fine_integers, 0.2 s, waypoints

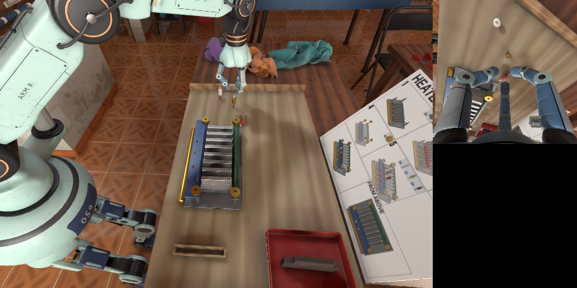R 501 366 126, 0 -1 -100, 100 -4 0, 26, tips 0 -21 147, 18 10 146, -18 11 146. Base. Camera 488 -250 566, -6 63 -77, 100 5 -3
50137,36629,12606,22577,21752,-83,2612,0,-2117,14689,1819,1018,14623,-1821,1077,14641,0,0,0

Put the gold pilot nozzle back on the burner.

50161,38350,10251,22336,22045,0,2634,0,-2062,14686,1823,1031,14618,-1802,1149,14637,13,-29,0
